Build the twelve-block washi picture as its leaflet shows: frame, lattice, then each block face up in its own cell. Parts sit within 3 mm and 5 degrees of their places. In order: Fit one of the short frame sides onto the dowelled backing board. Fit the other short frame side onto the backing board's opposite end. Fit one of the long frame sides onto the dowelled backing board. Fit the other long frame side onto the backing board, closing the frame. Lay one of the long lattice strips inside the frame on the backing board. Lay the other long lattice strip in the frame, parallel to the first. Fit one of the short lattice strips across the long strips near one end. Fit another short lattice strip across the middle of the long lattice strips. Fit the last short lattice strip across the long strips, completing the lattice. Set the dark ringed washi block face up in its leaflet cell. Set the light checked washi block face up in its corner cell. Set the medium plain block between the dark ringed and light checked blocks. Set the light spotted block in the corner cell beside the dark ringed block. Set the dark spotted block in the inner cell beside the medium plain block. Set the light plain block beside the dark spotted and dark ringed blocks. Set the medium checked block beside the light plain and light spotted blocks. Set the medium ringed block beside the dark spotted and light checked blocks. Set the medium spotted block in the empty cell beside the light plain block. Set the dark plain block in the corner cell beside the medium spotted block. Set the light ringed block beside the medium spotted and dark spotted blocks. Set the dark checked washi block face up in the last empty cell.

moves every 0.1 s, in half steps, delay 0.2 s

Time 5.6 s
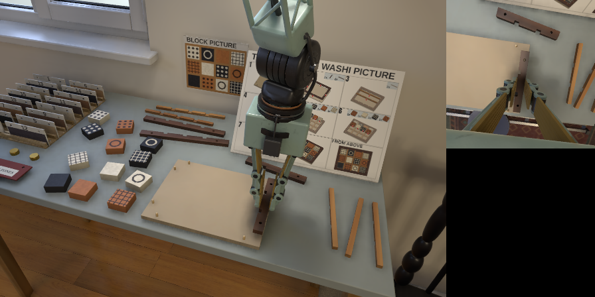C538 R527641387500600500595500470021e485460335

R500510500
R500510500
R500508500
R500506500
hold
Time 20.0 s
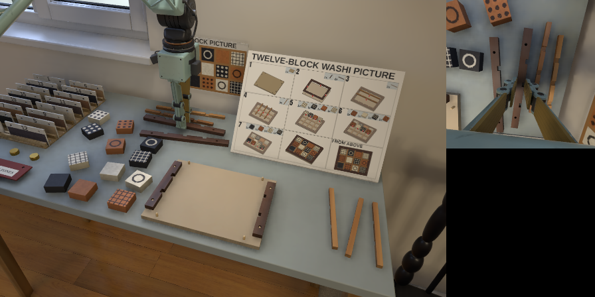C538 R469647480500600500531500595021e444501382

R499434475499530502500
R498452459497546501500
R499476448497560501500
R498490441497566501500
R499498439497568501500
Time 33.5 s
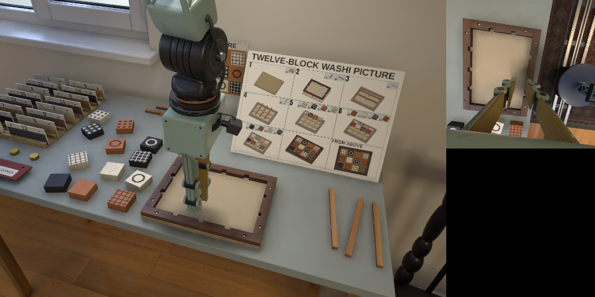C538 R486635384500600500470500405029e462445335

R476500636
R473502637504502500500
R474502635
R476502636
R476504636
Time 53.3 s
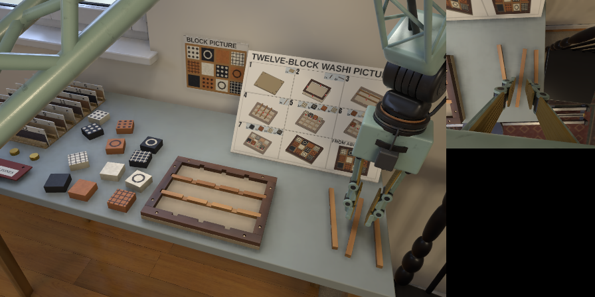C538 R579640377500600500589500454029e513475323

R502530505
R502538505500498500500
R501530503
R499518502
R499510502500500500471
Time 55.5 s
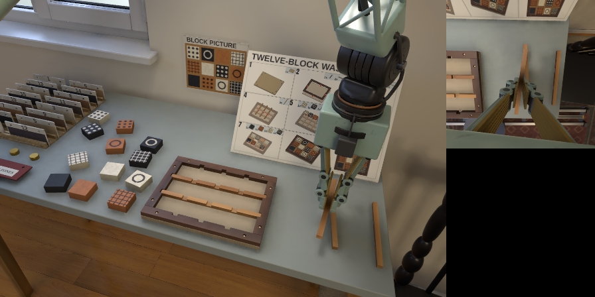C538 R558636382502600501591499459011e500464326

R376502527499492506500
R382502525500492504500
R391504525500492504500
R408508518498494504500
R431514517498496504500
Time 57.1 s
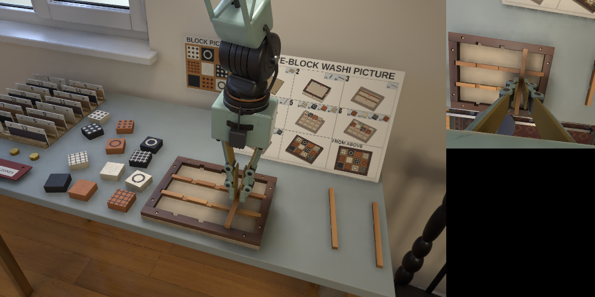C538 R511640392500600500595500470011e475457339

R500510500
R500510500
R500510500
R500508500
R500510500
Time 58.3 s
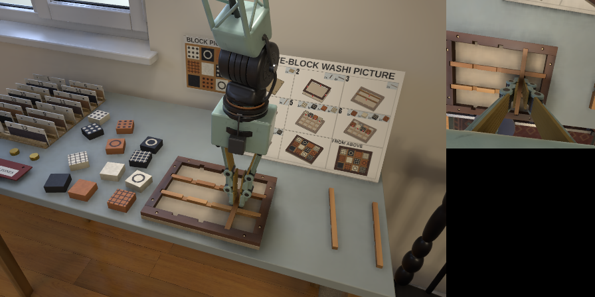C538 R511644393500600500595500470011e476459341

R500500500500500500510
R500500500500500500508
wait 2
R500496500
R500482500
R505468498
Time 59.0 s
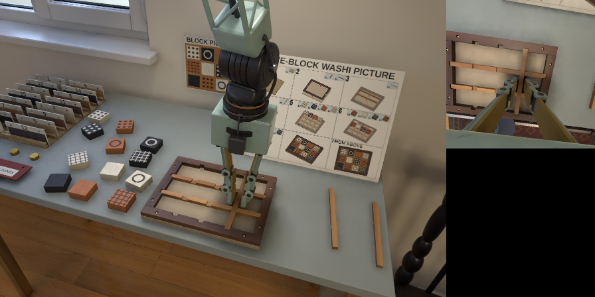C538 R511644393500600500595500470021e476459341

R523458494
R549460487500500500510
R583470477
R609482470
R626492467
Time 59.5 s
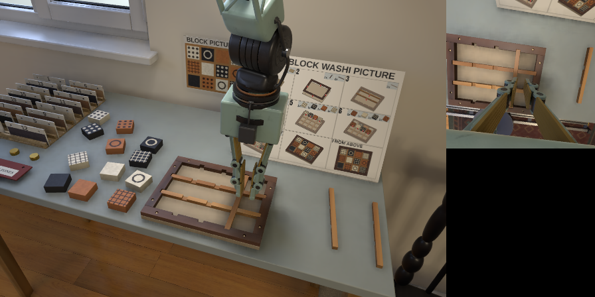C538 R515637391500600500595500470019e477455336

R632498466500502500500
R633500464
R633502464
R630502465
R630504465
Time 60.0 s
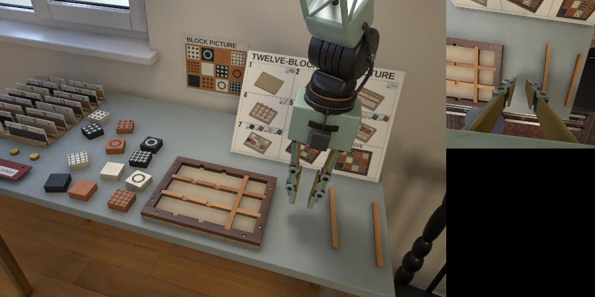C538 R547634383498600500595502469029e494460327

R627506466
R619510468
R600518474
R575524480
R544530489
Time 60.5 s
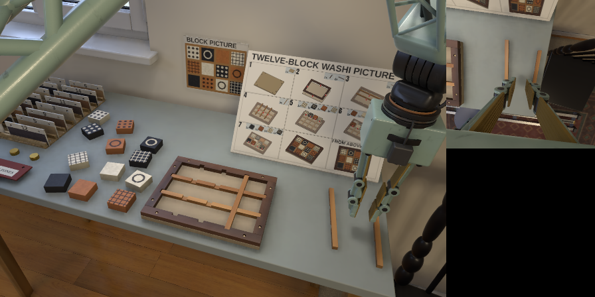C538 R582635374497600500595502469029e512472320

R521526495
R504516500
R499504502500502496500
hold
hold
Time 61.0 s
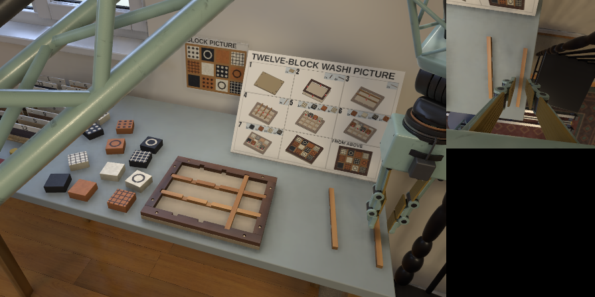C538 R590641372498600500595502469029e519479319

R503516504
R504530506500498500500
R504538506
R503530504
R502518501
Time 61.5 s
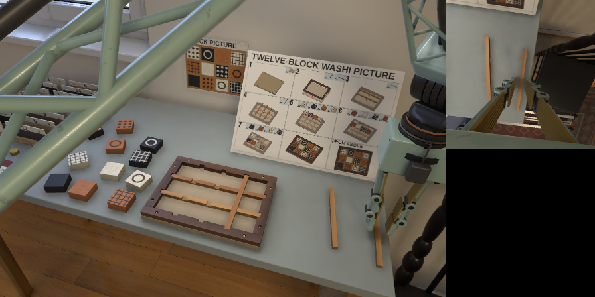C538 R591644373499600500595501469029e520481320

R500512500501500498471
hold
hold
hold
hold
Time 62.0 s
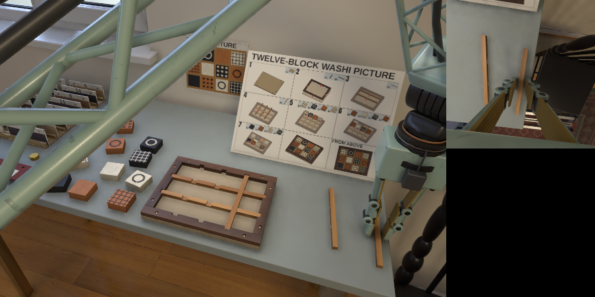C538 R591648373500600500595500469021e521484321

hold
R500498500
R500484500
R499470502
R492456503
R479456505
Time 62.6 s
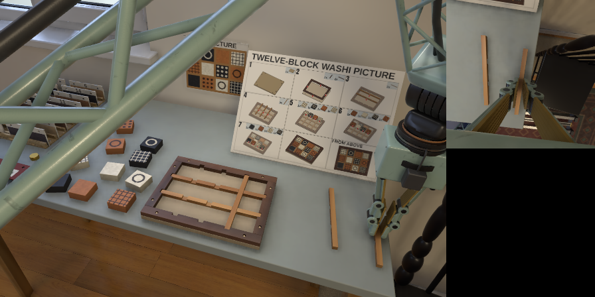C538 R591648373500600500595500469011e521483321

R451460513
R420470520
R394484527
R381492532
R377496534
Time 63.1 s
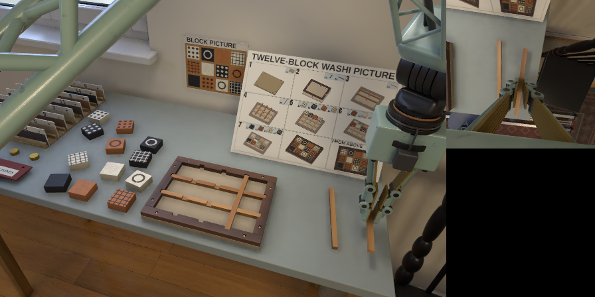C538 R584638375501600501595500469011e513472320

R376498533
R376500532
R376500533
R376500533
R376500533
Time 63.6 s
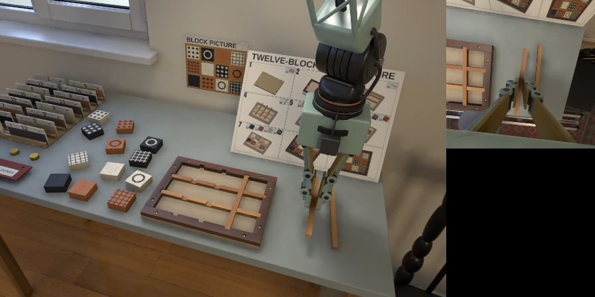C538 R553636383502600501595498469011e495461328

R376500533
R377500534
R383502533
R391506530
R407508525
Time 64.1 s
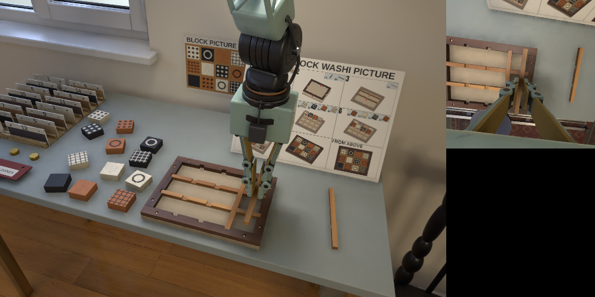C538 R518636392502600500595498469011e477455336

R429514520500498504500
R456518511
R479522505
R494514504
R499506502
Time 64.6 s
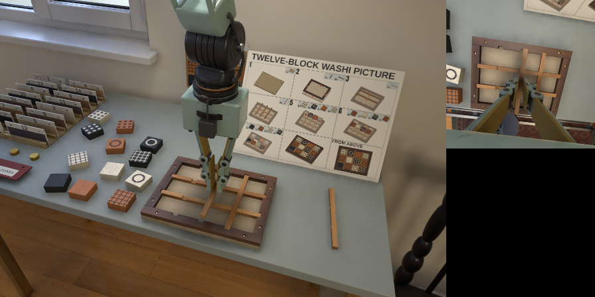C538 R497638397502600500595498470011e465454342

hold
hold
hold
R502502501
R502506501
R502508501
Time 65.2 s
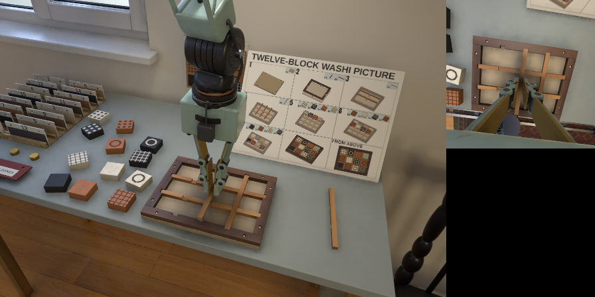C538 R495640397500600500595500470011e466455343

R500510500
R500510500
R500510500
R500510500
R500510500
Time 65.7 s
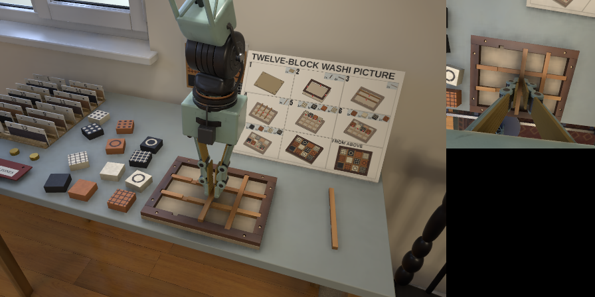C538 R496642397500600500595500470011e466456344

R500510500
R500508500
R500506500
hold
hold
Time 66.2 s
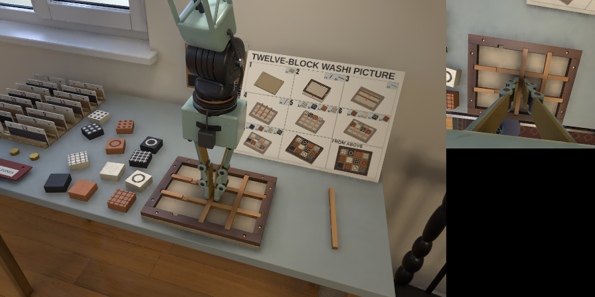C538 R496645397500600500595500470011e467458345

R500500500
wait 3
R500500500500500500510
R500500500500500500508
hold
hold
R500496500
R500484500
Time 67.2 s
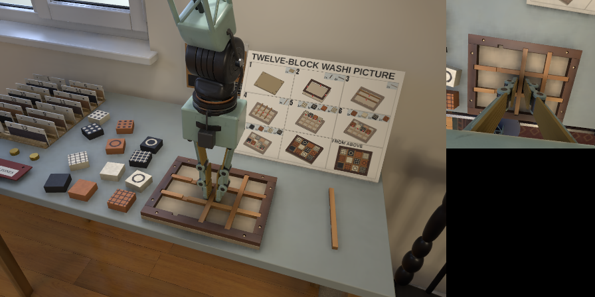C538 R496645397500600500595500470019e467458345

R504470500
R515460496
R538460492500500500510
R572468487500498500500
R599480481499496502500
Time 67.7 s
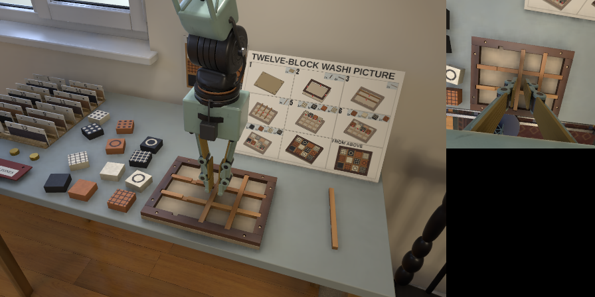C538 R498638397500600500595500470019e466455342

R616492478
R622496476500496500500
R624500475
R624500475499496497500
R624502475
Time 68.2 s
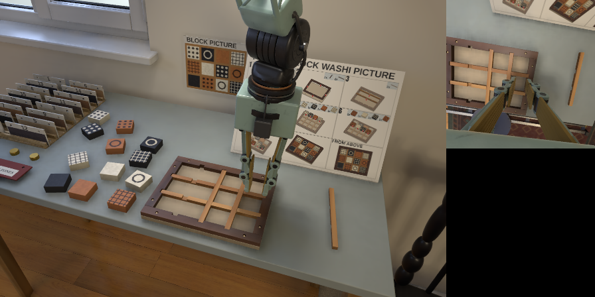C538 R525634392498600500596502473029e480456335

R622502476500496496500
R617506476
R607512478500496496500
R590518483
R566524489
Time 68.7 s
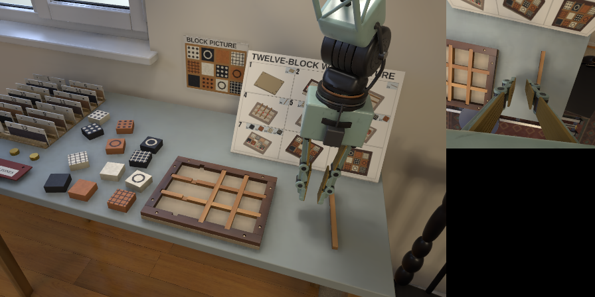C538 R553634387498600500597502476029e498464329

R537526494
R515524496
R503512499
R500504500
hold
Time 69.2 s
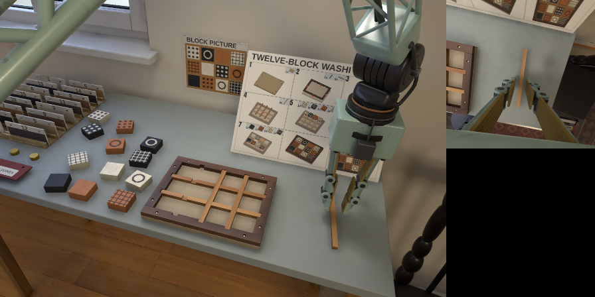C538 R568640384499600500597501477029e507473327

hold
R503516504500498500500
R504530506
R502538505500498500500
R499530502
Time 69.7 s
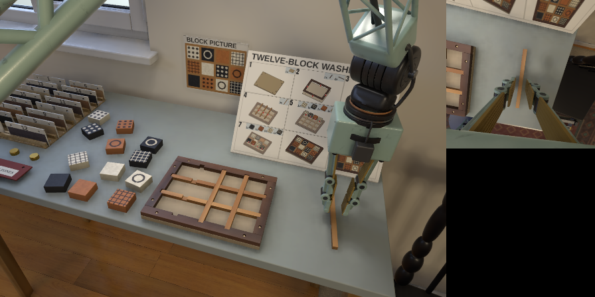C538 R568642384500600500597500477029e507473328

R500518500
R500510500501500498471
R500504500
R500500500
hold
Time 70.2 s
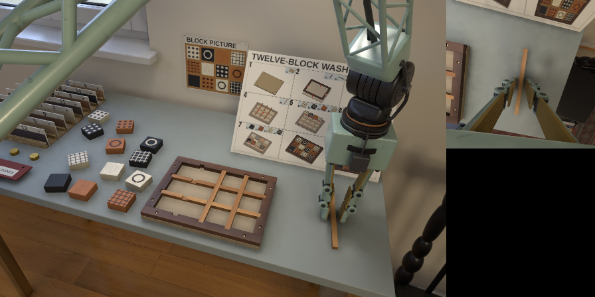C538 R568648385500600500598500478029e509478330

hold
hold
R500498500
R500484500
R497468501
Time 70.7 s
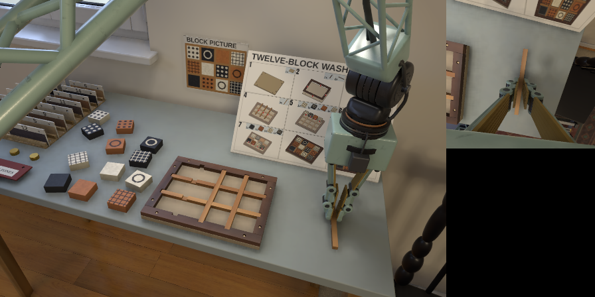C538 R568648385500600500598500478011e509477330

R490454502
R478452504
R444460512499502502500
R412474518
R386486525497502501500
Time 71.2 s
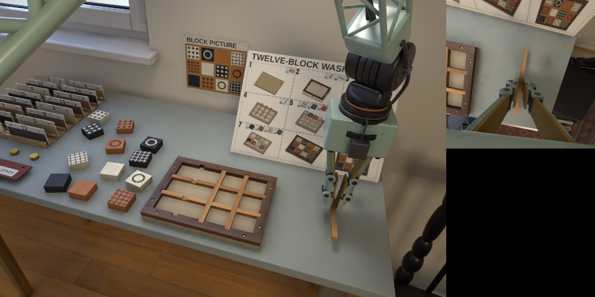C538 R565639385501600501598499478011e505471328

R375492526497504501500
R370498526
R370498526500504504500
R370500526
R370500526500504504500
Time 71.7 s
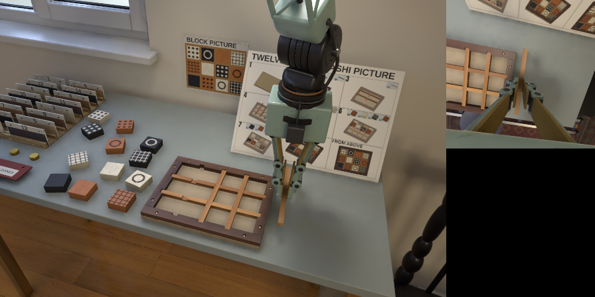C538 R535636391502600500597498475011e488460333

R369500528
R370502526498504504500
R375502526
R383504524500504504500
R402508522
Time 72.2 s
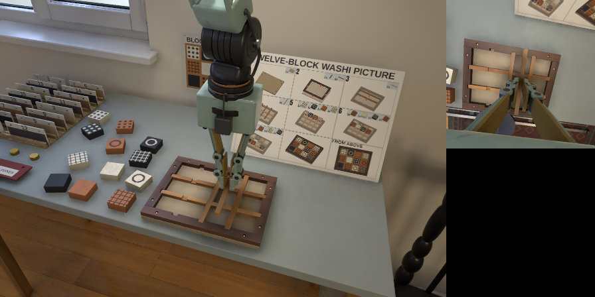C538 R501636398502600500596498472011e469454340

R423512515500502504500
R453518510
R478522504
R495516502
hold
